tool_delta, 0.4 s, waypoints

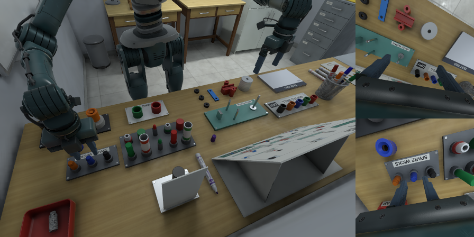R -253 451 247, 0 100 1, 93 0 37, 37. L 375 353 601, 0 100 0, 84 0 54, 110. Base. Camera 531, 3 75 66, 100 -4 0

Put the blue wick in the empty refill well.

R499497533500500500491 L500500500 B500500500
